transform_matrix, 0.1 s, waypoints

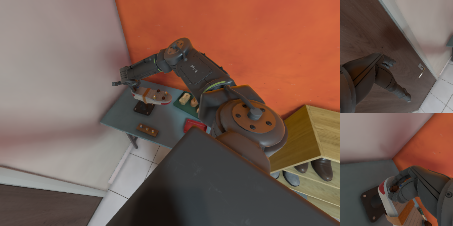R 647 -357 960, 0 0 -100, 74 -67 0, 24, tips 13 21 104, 20 58 105, 6 58 105, -8 34 55, -18 32 50. L 368 436 1552, 0 0 -100, -100 0 0, 81, tips 13 10 103, 18 -89 104, 3 -89 105, -11 -90 102, -24 -88 86. Base. Head -50 54. Camera 101 -54 1524, 38 -45 -81, -76 -65 0
right matrix: 0.670 0.743 -0.001 0.647 0.743 -0.670 0.000 -0.357 -0.001 -0.001 -1.000 0.960; gripper: 0.024; thumb: 0.013 0.021 0.104; index: 0.020 0.058 0.105; middle: 0.006 0.058 0.105; ring: -0.008 0.034 0.055; little: -0.018 0.032 0.050
left matrix: 0.000 -1.000 -0.002 0.368 -1.000 0.000 0.000 0.436 0.000 0.002 -1.000 1.552; gripper: 0.081; thumb: 0.013 0.010 0.103; index: 0.018 -0.089 0.104; middle: 0.003 -0.089 0.105; ring: -0.011 -0.090 0.102; little: -0.024 -0.088 0.086
base: 0.000 0.000 0.000
head: -0.864 0.946

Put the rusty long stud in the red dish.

right matrix: 0.660 0.751 -0.002 0.646 0.751 -0.660 0.000 -0.357 -0.002 -0.002 -1.000 0.960; gripper: 0.014; thumb: 0.013 0.026 0.104; index: 0.020 0.054 0.105; middle: 0.006 0.053 0.105; little: -0.017 0.032 0.050
left matrix: 0.000 -1.000 -0.001 0.367 -1.000 0.000 0.000 0.435 0.000 0.001 -1.000 1.552
head: -0.858 0.943
